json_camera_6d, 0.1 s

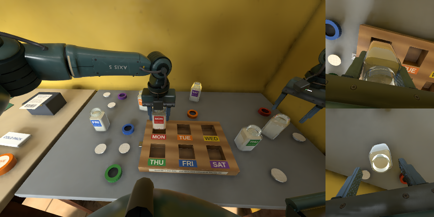R 473 16 455, 0 76 65, -56 -54 63, 76. L -14 34 478, -1 75 66, 100 2 -2, 54. Base. Head -8 41. Camera 443, 0 -75 -66
{"right": {"position": [0.473, 0.016, 0.455], "rotation": [-0.827, 0.362, -0.430, -0.562, -0.539, 0.627], "gripper": 0.076}, "left": {"position": [-0.014, 0.034, 0.478], "rotation": [0.030, -0.664, 0.747, 1.000, 0.025, -0.018], "gripper": 0.054}, "base": [0.000, 0.000, 0.000], "head": [-0.134, 0.717]}

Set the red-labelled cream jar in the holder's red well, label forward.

{"right": {"position": [0.477, 0.018, 0.458], "rotation": [-0.842, 0.348, -0.414, -0.540, -0.549, 0.638], "gripper": 0.076}, "left": {"position": [-0.015, 0.033, 0.478], "rotation": [0.029, -0.664, 0.747, 1.000, 0.024, -0.018], "gripper": 0.044}, "base": [0.000, 0.000, 0.000], "head": [-0.134, 0.717]}
